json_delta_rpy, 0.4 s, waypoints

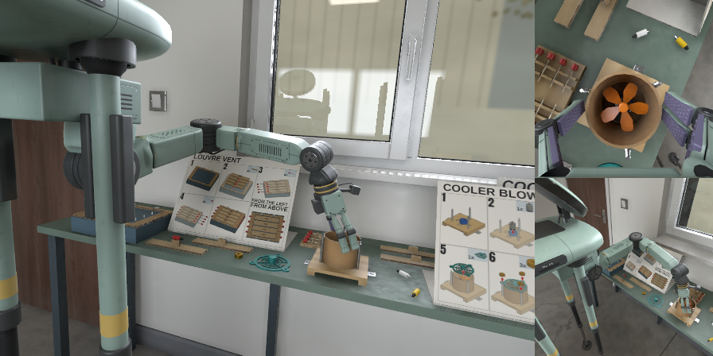R 557 -485 817, 15 -34 -93, -91 -41 0, 114. Base. Camera -302 -538 1114, 94 30 -16, 32 -95 6

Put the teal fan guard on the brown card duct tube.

{"arm": {"position": {"x": -4.1, "y": 16.2, "z": 65.6}, "rotation": {"roll": 0.0, "pitch": 0.0, "yaw": 0.1}, "grip": 0.62}, "base": {"forward": -0.3, "left": -0.3, "turn_left": 0.0}}
